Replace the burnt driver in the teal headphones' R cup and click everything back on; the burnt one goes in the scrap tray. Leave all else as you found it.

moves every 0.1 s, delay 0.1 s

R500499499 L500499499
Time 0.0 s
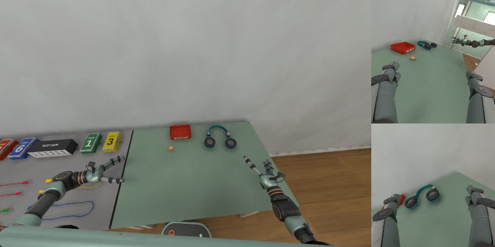C547 R596662329493514599593537501126t500425646i512574647m488574647e599615202 L414663318592519535538478410126t500575645i512426647m488426647e382610234

B502498494
B508494480
B516489462
R503502502 B522485447
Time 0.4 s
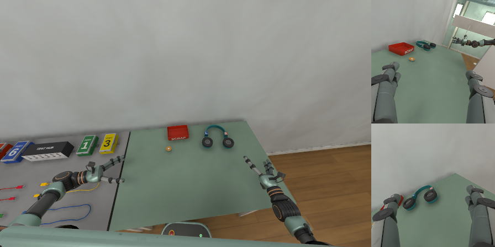C547 R596662329493514599593537501126t500425646i512574647m488574647e600615204 L414663318592518535538478410126t500575645i512426647m488426647e383610233

B525482439
B525481438
B523483444
B517488458
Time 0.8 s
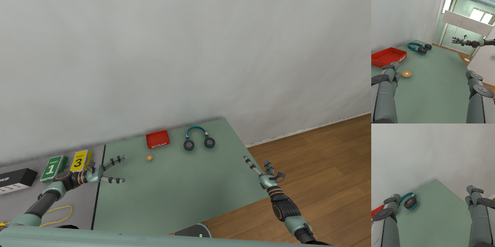C548 R596663328493514599593537501126t500425646i512574647m488574647e598615202 L414663317592519535538477411126t500575645i512426647m488426647e381609229

B509494477
hold
hold
hold
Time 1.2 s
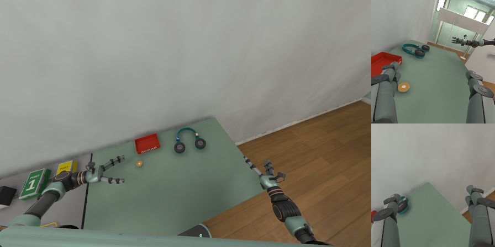C548 R596662328493514599593537501126t500425646i512574647m488574647e598615201 L413662317592519535538477410126t500575645i512426647m488426647e381609233

hold
hold
hold
hold
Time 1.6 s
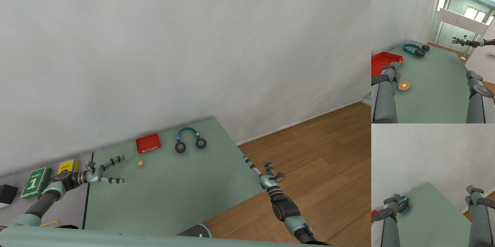C547 R596662329493514599593537501126t500425646i512574647m488574647e599615202 L414663318592519535539477411126t500575645i512426647m488426647e382609233

hold
R499499500t500501500i500499500m500499500 L501499499
R499500507497501497500t500509500i500491500m500491500 L507497505500499501500
R499502514495502495500t500512500i500488500m500488500 L513496512501499502500
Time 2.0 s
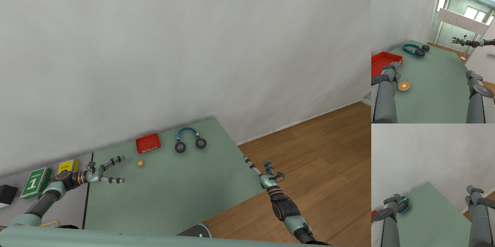C547 R596662329493514599593537501126t500426646i512573647m488573647e599615202 L414662318592519535539477411126t500575645i512426647m488426647e382610234

R498501517494502494500t500511500i500489500m500489500 L516495515501499503500
R498502516494502495500t500508499i500490499m500490499 L516495516501498503500
R497501514495501495500t500506500i500491500m500491500 L515495515501498503500
R497500509497500496500t500506500i500496500m500496500 L515495514501498503500
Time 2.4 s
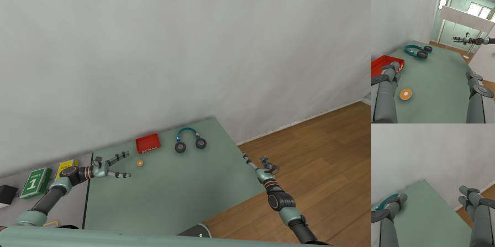C548 R595664336498523597596529495101t500440646i512558647m488558647e596618205 L420661324590522537542480411126t500575645i512426647m488426647e383611234

R498500504t500503500 L512496510
R499499501499500500500t500505501i500492500m500492500 L507497505
R500499499t500499500i500498500m500498500
Rt500502500i500498500m500498500
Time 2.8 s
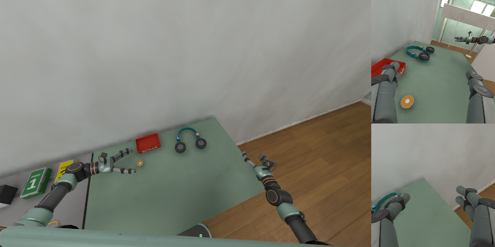C547 R594664338498525597596527495090t500445646i512552647m488552647e595620208 L424660328589524538543481412126t500575645i512426647m488426647e385612235

Rt500517499i500489500m500489500
Rt500502500i500501500m500501500
hold
Rt500492499
